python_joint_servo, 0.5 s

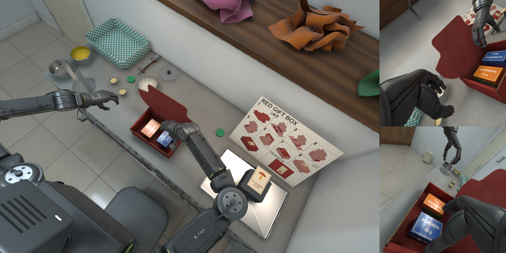R joints 86 27 -98 90 102 -45 -21, 508 27 136, -5 2 -100, 20 98 1, 79, tips 13 -7 104, 18 85 106, 3 85 106, -11 85 102, -24 85 87. L joints 62 94 -73 129 60 -31 31, 459 317 189, 25 -9 -96, -91 33 -26, 36, tips 13 -15 104, 18 -63 105, 3 -64 106, -10 -64 102, -23 -66 92. Torso joints 685. Base. Camera 257 -178 967, 38 16 -91, 55 -83 8
right.servo_j([1.504, 0.463, -1.709, 1.574, 1.784, -0.784, -0.367])
right.gripper.move(0.079)
right.move_thumb(0.013, -0.007, 0.104)
right.move_index(0.018, 0.085, 0.106)
right.move_middle(0.003, 0.085, 0.106)
right.move_ring(-0.011, 0.085, 0.102)
right.move_little(-0.024, 0.085, 0.087)
left.servo_j([1.079, 1.641, -1.281, 2.247, 1.041, -0.539, 0.539])
left.gripper.move(0.036)
left.move_thumb(0.013, -0.015, 0.104)
left.move_index(0.018, -0.063, 0.105)
left.move_middle(0.003, -0.064, 0.106)
left.move_ring(-0.010, -0.064, 0.102)
left.move_little(-0.023, -0.066, 0.092)
torso.move(0.685)
base.move(0.000, 0.000, 0.000)

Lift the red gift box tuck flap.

right.servo_j([1.642, 0.666, -1.774, 1.836, 1.631, -0.725, 0.194])
right.move_thumb(0.013, -0.008, 0.104)
right.move_index(0.017, 0.084, 0.106)
right.move_ring(-0.011, 0.086, 0.102)
right.move_little(-0.023, 0.085, 0.088)
left.servo_j([1.078, 1.641, -1.283, 2.246, 1.038, -0.536, 0.541])
left.move_thumb(0.012, -0.016, 0.105)
left.move_little(-0.024, -0.066, 0.092)
torso.move(0.686)
